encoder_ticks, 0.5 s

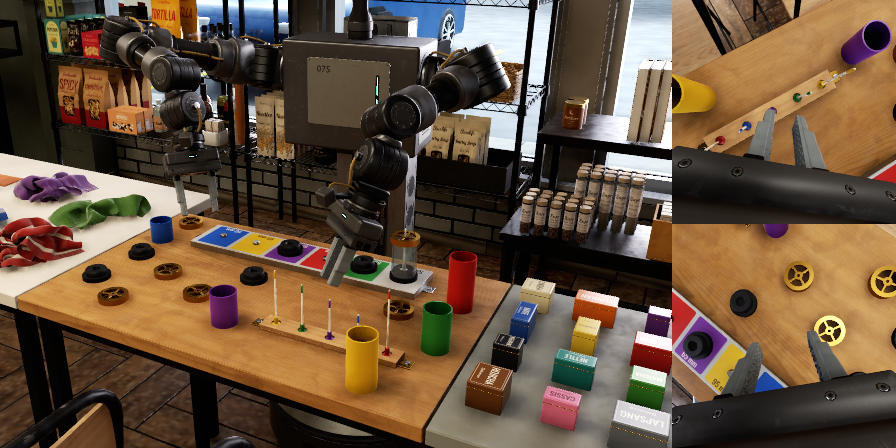R joints 109 37 -110 111 -54 -2 120, 568 -164 135, 31 32 -89, 71 -70 -1, 53. L joints 106 20 -123 61 -46 26 96, 736 202 126, 28 -30 -91, -73 -69 1, 22. Torso joints 657. Base. Camera 1736 603 669, -86 -34 -38, -37 93 1
3288,2463,801,3313,1439,2029,3416,53,3253,2276,651,2741,1527,2348,3141,22,657,0,0,2048

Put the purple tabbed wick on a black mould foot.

3244,2504,756,3079,1458,2144,3171,53,3235,2252,642,2679,1535,2364,3138,22,658,0,0,2048
